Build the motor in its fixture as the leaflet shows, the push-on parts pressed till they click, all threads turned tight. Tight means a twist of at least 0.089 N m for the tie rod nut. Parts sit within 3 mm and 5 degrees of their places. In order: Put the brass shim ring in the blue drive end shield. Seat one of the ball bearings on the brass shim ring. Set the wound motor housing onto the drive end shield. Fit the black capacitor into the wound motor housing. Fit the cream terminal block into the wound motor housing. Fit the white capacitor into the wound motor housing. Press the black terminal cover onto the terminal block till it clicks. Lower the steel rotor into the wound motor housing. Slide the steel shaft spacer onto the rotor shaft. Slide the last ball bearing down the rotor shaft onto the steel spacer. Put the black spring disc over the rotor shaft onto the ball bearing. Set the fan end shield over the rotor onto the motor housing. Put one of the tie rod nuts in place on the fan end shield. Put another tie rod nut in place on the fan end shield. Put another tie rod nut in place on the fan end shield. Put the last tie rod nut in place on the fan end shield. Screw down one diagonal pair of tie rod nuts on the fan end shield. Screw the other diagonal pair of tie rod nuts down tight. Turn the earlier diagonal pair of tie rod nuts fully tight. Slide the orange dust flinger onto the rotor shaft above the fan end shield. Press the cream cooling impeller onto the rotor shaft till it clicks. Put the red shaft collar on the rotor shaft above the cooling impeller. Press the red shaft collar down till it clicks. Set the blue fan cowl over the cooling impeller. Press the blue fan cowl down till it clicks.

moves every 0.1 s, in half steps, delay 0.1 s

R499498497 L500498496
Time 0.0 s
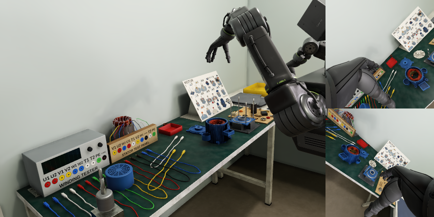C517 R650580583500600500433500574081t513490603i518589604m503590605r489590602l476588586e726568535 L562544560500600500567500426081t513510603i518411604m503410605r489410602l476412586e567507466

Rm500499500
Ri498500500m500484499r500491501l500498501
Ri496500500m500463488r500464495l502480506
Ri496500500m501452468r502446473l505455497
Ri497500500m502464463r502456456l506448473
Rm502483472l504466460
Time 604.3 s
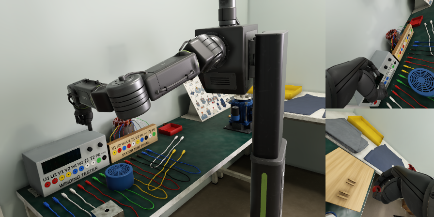C517 R645610651497600496583505555014t512525604i521550605m506553605r492535547l482535543e590504630 L422591490500600500536500407010t514477590i515444592m506464563r491466555l482467550e477541412

R454456475496546498500
R452460474496546498500
R451464474496548498500
R450468475497548496500t505524491m499487494r499501500
R450470475499548497500
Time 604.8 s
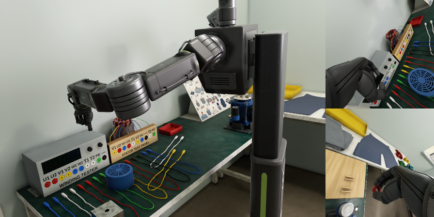C517 R635601646497600496597504524014t512525604i521550605m506553605r492535547l482535542e574497628 L422591490500600500536500407010t514477590i515444592m506464563r491466555l482467550e477541412

R450474475499546497500
R450476475499546497500
R451480476499546497500
R453482477500548496500
R453486477502548496500
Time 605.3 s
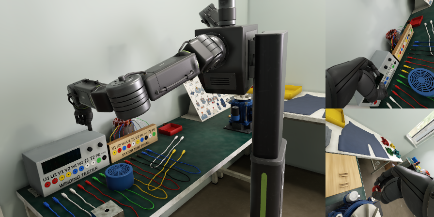C517 R624595641498600497599502489014t514525604i521550605m505552605r491536547l482535542e563492624 L422591490500600500536500407010t514477590i515444592m506464563r491466555l482467550e477541411

R454488475501548498500
R456492476501546498500
R459494475501546498500
R460500476503546499500
R463504475503546499500t502525491m500489495
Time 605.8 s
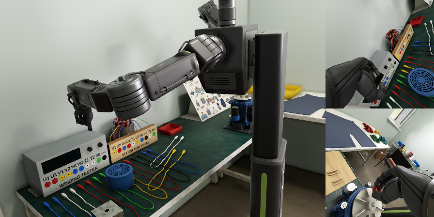C517 R615593636499600499590500456014t514525604i521550605m505552605r491536547l481535542e561487621 L422591490500600500536500407010t514477590i515444592m506464563r491466555l482467550e477541411

R468516478503544499500
R476524481500540500500
R484520488500528500500
hold
R499504497
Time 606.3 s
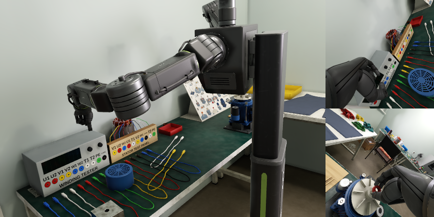C517 R609597632500600500574500433014t513525605i521550605m506552605r491536547l481535542e566487623 L422591490500600500536500407010t514477590i515444592m506464563r491466555l482467550e477541411

hold
hold
hold
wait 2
R503502499e508498502
R503506499503500499500e510502503
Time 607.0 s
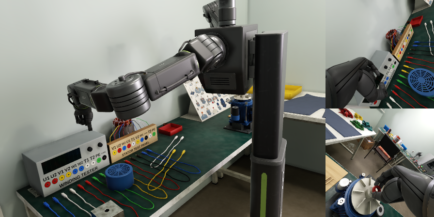C517 R609597632500600500573500432014t513525605i521550605m506552605r491536547l481535542e567487623 L422591490500600500536500407010t514477590i515444592m506464563r491466555l482467550e477541411

R504516497e512508508
R504524497e513516511
R503526499e514518511
R502522501e515516510
R503514499e510510507
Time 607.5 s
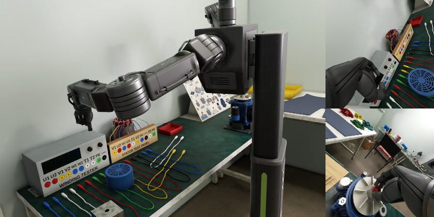C517 R609601632501600501573500432014t513525605i521550605m506552605r491536547l481535542e570489624 L422591490500600500536500407010t514477590i515444592m506464563r491466555l482467550e477541411

Re503504504
R501502498
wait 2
Rt501513496i498494498m499494497
Rt500499500i500499500m500499500
Ri500501500m500501500
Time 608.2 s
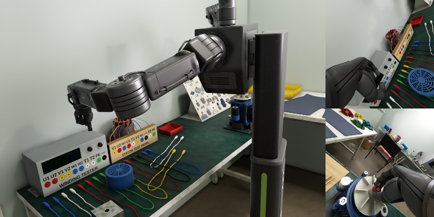C517 R609602632501600501573500432014t513524605i521550605m506552605r491536547l481535542e571490625 L422591490500600500536500407010t514477590i515444592m506464563r491466555l482467550e477541412

Rt500499500i500502500m500502500
Rt500499500i500502500m500503500
Rt500498500i500503500m500503500
Rt500496500i500507500m500505500r500498502l500499503
Rt500498500i499505500m500503500r500499503
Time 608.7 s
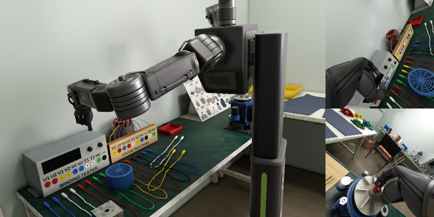C517 R609602632501600501573500432021t512521605i521553606m506556605r491536547l481535542e571490625 L422591490500600500536500407010t514477590i515444592m506464563r491466555l482467550e477541412

Rt500500499m500501500r500498506l501498505
Rl500499502
R501492498t500501500r500500503l501498503e506492496
R500480500499500502500r500500502l501499502e520476490
R500474500l501499502e523474489
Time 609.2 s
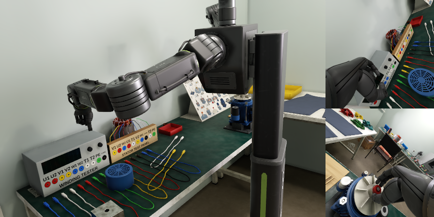C517 R609602632500600501573500432025t512521604i520558606m506558605r491534553l482533548e571490625 L422591490500600500536500407010t514477590i515444592m506464563r491466555l482467550e477541412

Rr500500502
Rl500500501
hold
hold
Rt500504500i500496500m500497500
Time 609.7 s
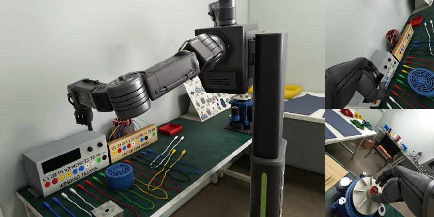C517 R609599632500600501573501432025t512521605i520558606m506558605r491534555l482532550e574487624 L422591490500600500536500407010t514477590i515444592m506464563r491466555l482467550e477541412

Rt500506500i500494500m500495500
hold
Rt501506498i499496499m500498499
Rt502522492i498489496m499490496r500500498l500501499
R503506499t500505498i500497499m500498499r501500500l500501500
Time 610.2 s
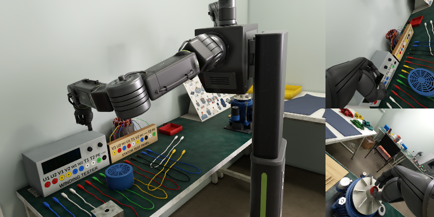C517 R609599632500600501573500432011t513528604i520551605m506553605r491534555l482532550e574487624 L422591490500600500536500407010t514477590i515444592m506464563r491466555l482467550e477541412

R501512498t501514495i499493498m499493498r500500498l501501499e511510505
R500516500t499489504i501505502m500504503r500500501l501500501e517512506
R500516500m500503502e519512507
R502518501t499487504i501506502e512516508
R502524501499500502500t499489503i501506502m501504502
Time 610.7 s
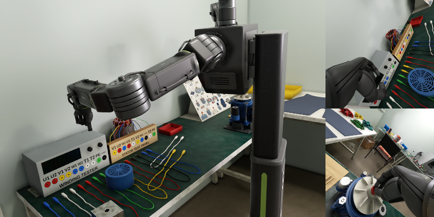C517 R609600632500600501573500432000t513535602i519546604m505548604r492534555l482533550e576488624 L422591490500600500536500407010t514477590i515444592m506464563r491466555l482467550e477541412

R501528503t499488503i501508502
R501532503t499487503i501509503m501506503
Rt499485504i501510503
Rt499484504i501511503m500507503
Rt499482504i502512504
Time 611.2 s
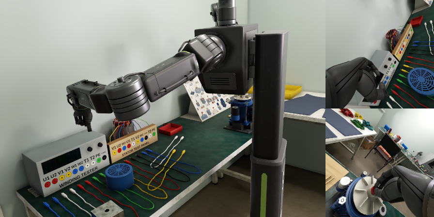C517 R609601632500600501574500432000t513534602i519546603m505548604r492534555l482533550e577488625 L422591489500600500536500407010t514477590i515444592m506464563r491466555l482467550e477541412

Rt499481504i502513504m500508504
Rt499479504i502514504
Rt499478504i502515504m501509504
Rt499476504i502517504m501510504
Rt499475504i502518504
Rt499473504i502519504m501511505
Rt499472504i502520504m501512505
R501522503t499464502i502527503m501519504
R505504504500500500500t499486501i503521503m501513504
Rt500512499m501512505
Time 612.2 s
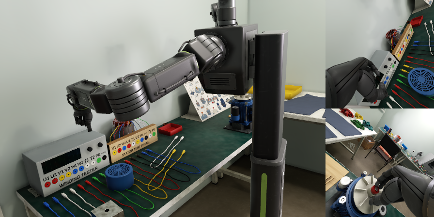C517 R608600632500600501574500432028t512510606i519550604m505551604r492534555l482533550e577488625 L422591489500600500536500407010t514477590i515444592m506464563r491466555l482467550e477541412

Rt500521499
Rt501517499i500493500m501508505
Ri498485499
Ri498485498
Rt500499499i499494498m501514503
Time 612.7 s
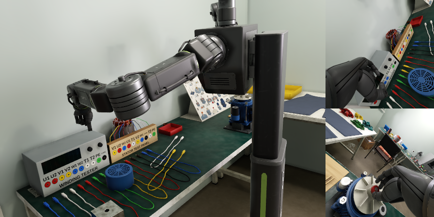C517 R608600633500600501574500432016t513526605i521557607m505551605r492534555l482533550e577488624 L422591490500600500536500407010t514477590i515444592m506464563r491466555l482467550e477541411

R506504501499500502500t500492499i500505499m500521502
R508502497t500490500i500509500m500524502
R509500495t500492500m500523501
Rm500498498
Rm500489498
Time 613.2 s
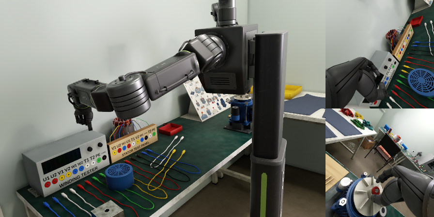C517 R609600633500600500573500432039t513517604i520562606m505575607r492534555l482533550e578487624 L423591490500600500536500407010t514477590i515444592m506464563r491466555l482467550e477541411

hold
Rm500494499
hold
L503500499
hold
hold
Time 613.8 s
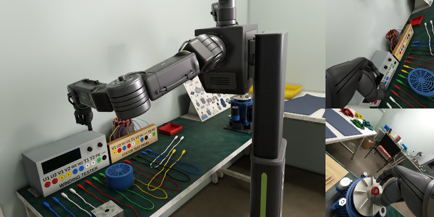C517 R609600632500600500574500432034t513517604i520562606m505563605r492534555l482533550e578487624 L422591490500600500536500407010t514477590i515444592m506464563r491466555l482467550e477541411

R498510499i500499500
R498518499t501514497i499492498m500493498r500500499l500500499
R498516499t500501500i500497500m500498500r500499500l500499500
Rt501513497i499493498m500493498r500500499l500500499
R501502498500500500500t499495501i500502501m500501501r500500501l500500501
hold
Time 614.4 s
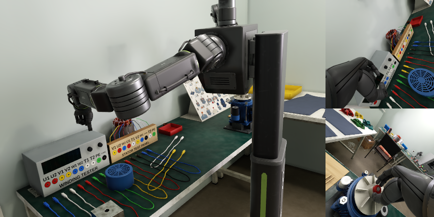C517 R609602632500600500573500432023t513522603i520558605m505559604r492534555l482533550e578489625 L422591490500600500536500407010t514477590i515444592m506464563r491466555l482467550e477541412

hold
Rt500497501
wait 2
Rt500506500i500494500m500495500
hold
Rt500506500i500494500m500495500
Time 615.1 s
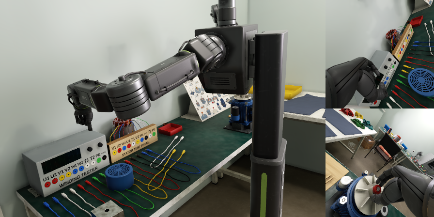C517 R609602632500600500573500432027t512519605i520558606m505559605r492534556l482533550e578489625 L422591490500600500536500407010t514477590i515444592m506464563r491466555l482467550e477541412

Rt500505500i500494500m500495500
Rt500500499i500499500m500495500
Rt501505498i500497499m500498499r500500499l500500499
Rt501512497i499495498m499496498r500500497l500500498
Rt502517495i499492497m499494497l501500498
Rl501500498
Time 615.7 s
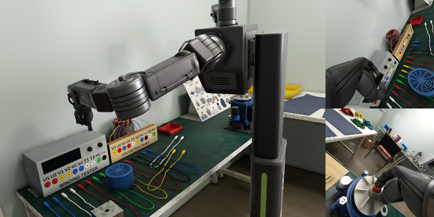C517 R609602632500600500573500432017t513524604i520552606m505554605r492534555l482533550e578489625 L422591490500600500536500407010t514477590i515444592m506464563r491466555l482467550e477541412

R500496500m500492497r500500498l501500498
Rr500500498
Rr500500498l500500498
R501496498
Rm500491496r500500498l500500498
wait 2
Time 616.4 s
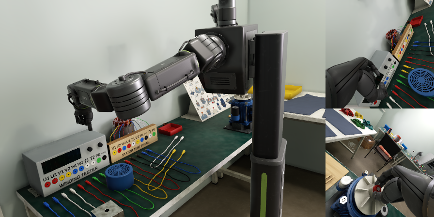C517 R609602633500600500573500432015t513526604i520552605m505555606r492534550l482533545e577489625 L422591490500600500536500407010t514477590i515444592m506464563r491466555l482467550e477541412

Rr500501498l500501498
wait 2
Lt500501501i500499501
Rr500501499l500501499 Lt501506507i500492508m499499509
Lt500517513i501480513m499492527
Lt501526512i503473511m499468540
Lt499526506i505476504m501448532
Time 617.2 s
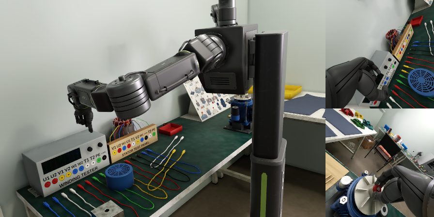C517 R609602633500600500573500432015t513526604i520552605m505555606r492535547l482535543e577489625 L422591490500600500536500407021t515483597i514435600m504463573r491466555l482467550e477541412

Lt498518501i502487500m501456517
Lt498509499i503495499m501473502
hold
hold
Rt501507498i499496499m500495498 Lt500491501i501504501m500506500
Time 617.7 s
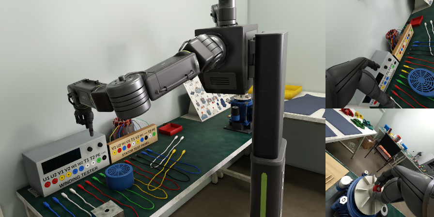C517 R609602633500600500573500432015t513526604i520552605m505555606r492535547l482535542e578489625 L422591490500600500536500407081t513510603i519413605m505411605r491466555l482467550e477541412

Rt501500500i500499500m500499500 Lt500485501i500510500m500512500
Rt500499500i500501500m500501500 Li500510500m500512500
Rt500499500i500502500m500502500 Lt500495500i500507499m500510500
Rt500498500i500502500m500503500 Lt500498500i500501499m500505500
Rt500497500i500503500m500503500 Lt500496500m500501500
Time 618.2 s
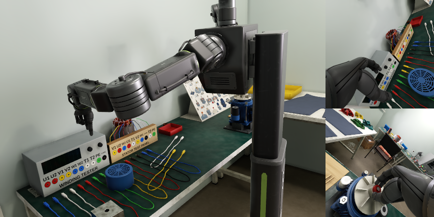C517 R609602633500600500573500432019t513524604i521554606m506556606r492535547l482535542e577489625 L422591490500600500536500407059t513496604i520424605m505424605r491466555l482467550e477541412

Rt500494500i500507500m500506500r500499503l500499503 Lt500498500i500502500m500501500
Rm500504499 Lm500501500
Rt500496500r500498504l500498505 Lt500501500
Ri499502500r500499505l500499503
hold
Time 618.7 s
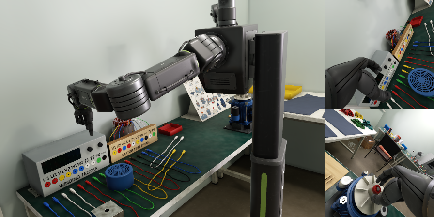C517 R609602632500600500573500432031t513518604i521561606m506562605r492534551l482533547e577489625 L422591490500600500536500407056t513494604i520426605m505426605r491466555l482467550e477541412

Rr500500503l501500503
R503482499 L506510496503492499500
R503450499500498500500r500500501e514456476 L512528493507478499500
R501414498500494500500e526426455 L519544489512466497500
R498384499498490499500e543406434 L522552486518462495500
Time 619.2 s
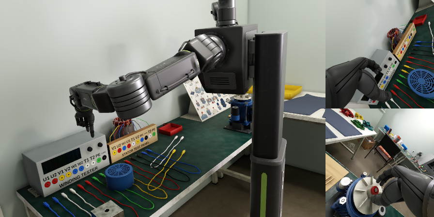C517 R609597633500600500574500433032t513517604i520562606m506562605r492533555l482533550e578486624 L423594490501600502543502410056t513495604i520426605m505426605r491466555l482467550e478541411

R497370501497480501500e555402420 L523556485522460495500
R494370504496470500500e568410411 L524558483526460493500
R490388506495462502500e572430417 L524558483527460491500
R488412507493456501500e566454432 L524558483525460490500
R485440508493452501500e551472454 L523558485524460487500
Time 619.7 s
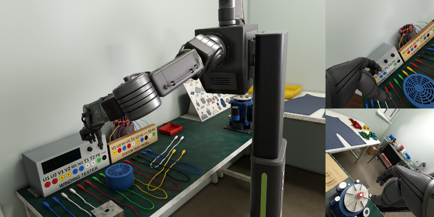C517 R607572633499600498585500448032t513517604i520562606m506562605r492533555l482533550e590467608 L428606487503598519567513427056t513495604i520426605m505426605r491466555l482467550e483540406

R482464509493450501500e537486469 L523558485523460485500
R480482508494450504500e537496483 L524556483524462483500
R479496507493452505500e542506492 L524556483524462483500
R478506505493452505500e537510498 L525556481522462482500
R478516505493452505500e538518503 L527556482523462480500
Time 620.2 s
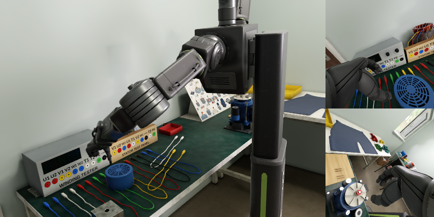C517 R602566635499600492598500481032t513517604i520562606m506562605r492533555l482533550e600464601 L433618485506593537586514451056t513495604i520426605m505426605r491466555l482467550e487544404

R476522504495452506500e536522509 L525556481521462479500
R474526503494452508500e528522511 L522556482522462477500
R473532500494452508500e528524516 L522558482519462478500
R471536499494452508500e533532518 L520560483517466479500
R469540496496452509500e527534522 L515550487512474484500
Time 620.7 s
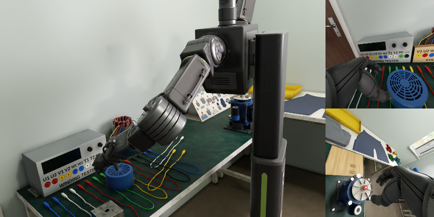C517 R597572635498599486599504516032t513517604i520562606m506562605r492533555l482533550e606468603 L438630482507584553598505478056t513495604i520426605m505426605r491466555l482467550e496556403

R467544495496452509500 L510530494
R465548494495452511500
R462550491495452511500 L501504498
R461552490495452511500
R458552486495454511500
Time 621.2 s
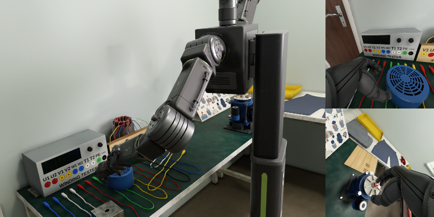C517 R590580634497598482588511546032t513517604i520562606m506562605r492533555l482533550e610475608 L439635481507582557599500487056t513495604i520426605m505426605r491466555l482467550e501562404

R453554482496454513500
R451556478496454513500
R446560474496452513500
R443560470497452514500
R437562465497452514500
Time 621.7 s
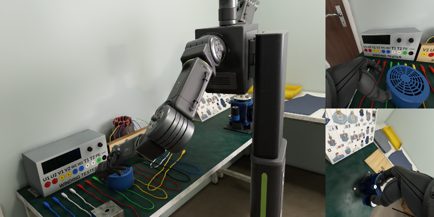C517 R580592631496597477566520572032t513517604i520562606m506562605r492533555l482533550e609484616 L439635480507582557599500487056t513495604i520426605m505426605r491466555l482467550e501562404

R433562460497454514500
R428562456497454514500
R424562452497454514500
R419562447498454517500
R415562441498454517500 L503498499
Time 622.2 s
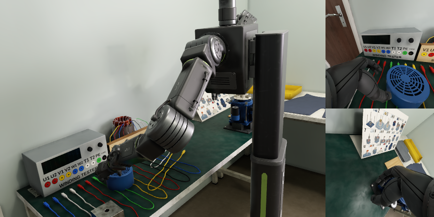C517 R563607621496596473532527591032t513517604i520562606m506562605r492533555l482533550e610503625 L439635481507582557599500487056t513495604i520426605m505426605r491466555l482467550e501562404

R411560436498454517500
R408558433498454517500
R409554431498454517500
R407548430500454518500
R410542429500454518500
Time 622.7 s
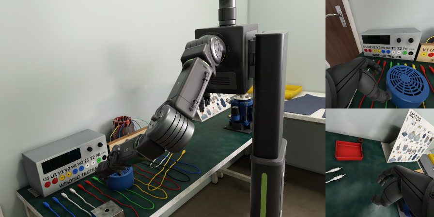C517 R544620607495595469496530595032t513517604i520562606m506562605r492533555l482533550e612537626 L439635481507582557599500487056t513495604i520426605m505426605r491466555l482467550e501562404

R412536430500454518500
R413528431498454517500
R417520433497454519500
R419512434497454519500
R421504435497454521500
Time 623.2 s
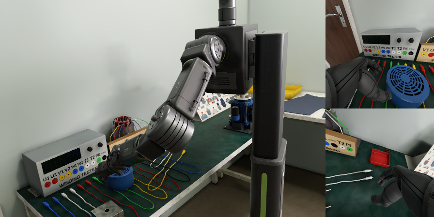C517 R525626593494594467461529588032t513517604i520562606m506562605r492533555l482533550e606562618 L439635480507582557599500487056t513495604i520426605m505426605r491466555l482467550e501562404

R422496433497454521500
R421488430497454521500
R433486441496462518500
R459490462497476512500
hold
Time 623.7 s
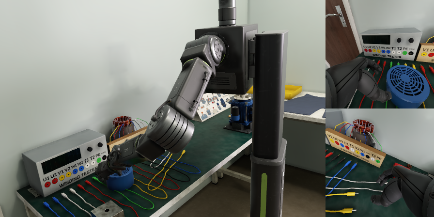C517 R509625579492592462433523570032t513517604i520562606m506562605r492533555l482533550e597573614 L439635480507582557599500487056t513495604i520426605m505426605r491466555l482467550e501562404

hold
hold
hold
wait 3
R504500502
hold
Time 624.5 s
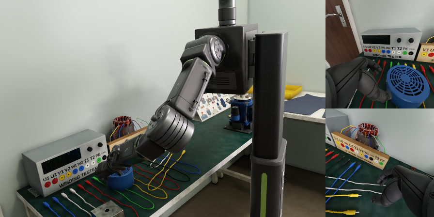C517 R508625578492592461431523569032t513517604i520562606m506562605r492533555l482533550e596574613 L439635480507582557599500487056t513495604i520426605m505426605r491466555l482467550e501562404

hold
hold
R469486472498486508500e472510498
R439472443497474514500e444524491
R414456420495466520500
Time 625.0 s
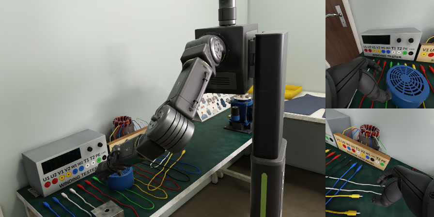C517 R506624576492591460428522566032t513517604i520562606m506562605r492533555l482533550e595574613 L439635480507582557599500487056t513495604i520426605m505426605r491466555l482467550e501562404

R409448413495466520500
R408444411493470519500
R411442410494476517500
R412440410495480515500
R412440410495484515500
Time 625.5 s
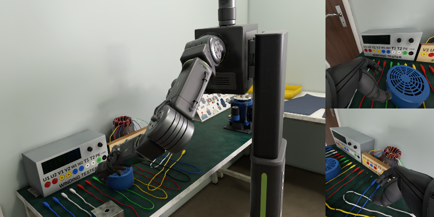C517 R486613557489589455413514547032t513517604i520562606m506562605r492533555l482533550e577582608 L439635480507582557599500487056t513495604i520426605m505426605r491466555l482467550e501562404

R411442410494486513500e393514450
R410448407494488513500e393508446
R408458406492490512500e397504438
R409472404492492512500e405502431
R411496405492492512500
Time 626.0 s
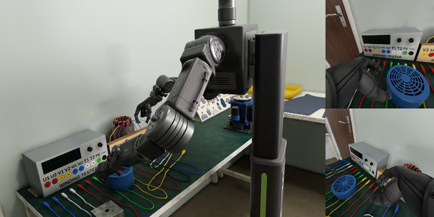C517 R466603537487586450408508538032t513517604i520562606m506562605r492533555l482533550e555585596 L439635480507582557599500487056t513495604i520426605m505426605r491466555l482467550e501562404

R414522411495494511500
R426558424495494511500
R441588438497494510500
R459616456498496508500
R474628472499496506500e499516453
